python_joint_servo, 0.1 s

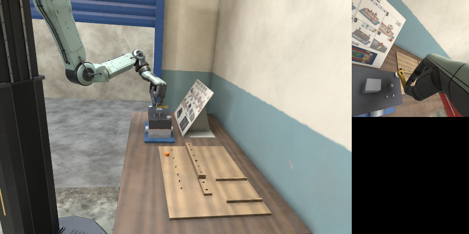R joints -69 13 92 -46 -103 67, 390 378 1003, 7 -21 -98, 97 -22 12, 0, tips 20 45 148, 22 66 150, 8 54 76, -13 52 67. Torso joints 839. Base. Camera 748 -782 1343, -20 92 -32, 97 23 7
arm.servo_j([-1.196, 0.224, 1.608, -0.805, -1.799, 1.165])
arm.gripper.move(0.000)
arm.move_thumb(0.020, 0.045, 0.148)
arm.move_index(0.022, 0.066, 0.150)
arm.move_middle(0.008, 0.054, 0.076)
arm.move_ring(-0.013, 0.052, 0.067)
torso.move(0.839)
base.move(0.000, 0.000, 0.000)

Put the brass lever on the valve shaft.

arm.servo_j([-1.248, 0.268, 1.514, -0.795, -1.910, 1.314])
arm.move_thumb(0.022, 0.055, 0.145)
arm.move_index(0.024, 0.056, 0.146)
arm.move_middle(0.008, 0.053, 0.076)
arm.move_ring(-0.013, 0.052, 0.068)
